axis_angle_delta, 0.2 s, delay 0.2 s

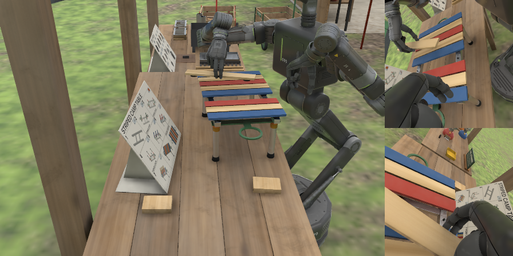R 432 -25 1087, 1 2 -100, 65 76 2, 40, tips 15 18 124, 24 73 126, 6 73 125, -10 43 56, -22 42 51. L 315 351 1147, 0 10 -99, -9 99 10, 58, tips 15 -10 124, 24 -84 125, 6 -84 125, -10 -40 66, -22 -39 60. Base. Camera 1197 1307 1717, -37 -78 -51, -90 43 -1

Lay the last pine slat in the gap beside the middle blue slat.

right position: -2.8 9.8 -3.7; rotation: 0.00 -0.02 1.00 16.9; gripper: 2.5; thumb: 0.1 1.8 -0.3; index: -0.1 -0.9 -0.1; middle: 0.0 -0.9 -0.2; ring: 0.0 -0.1 0.1; little: 0.0 0.0 0.0
left position: 0.0 0.0 0.0; rotation: -0.98 -0.18 0.08 0.1; gripper: 5.9; thumb: 0.0 0.0 0.0; index: 0.0 0.0 0.0; middle: 0.0 0.0 0.0; ring: 0.0 0.0 0.0; little: 0.0 0.0 0.0
base: 0.0 0.0 0.0
